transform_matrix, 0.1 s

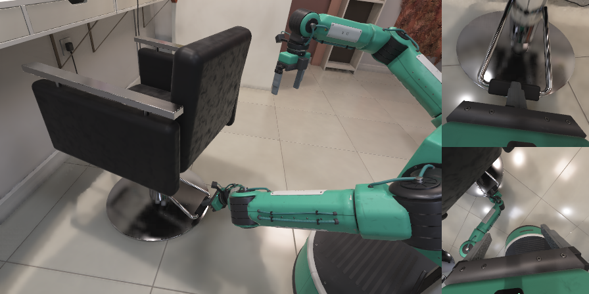R 572 60 723, 0 0 -100, 0 -100 0, 110. L 720 261 97, 64 36 -68, 48 -88 -1, 0. Camera 93 778 1037, 60 -55 -59, -62 -78 10
right matrix: 1.000 0.000 0.001 0.572 0.000 -1.000 0.001 0.060 0.001 -0.001 -1.000 0.723; gripper: 0.110
left matrix: 0.600 0.479 0.641 0.720 0.319 -0.878 0.358 0.261 0.734 -0.010 -0.679 0.097; gripper: 0.000

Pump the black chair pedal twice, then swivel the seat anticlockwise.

right matrix: 1.000 0.001 -0.001 0.574 0.001 -1.000 -0.001 0.061 -0.001 0.001 -1.000 0.721
left matrix: 0.628 0.469 0.621 0.717 0.331 -0.883 0.333 0.259 0.705 -0.003 -0.709 0.076
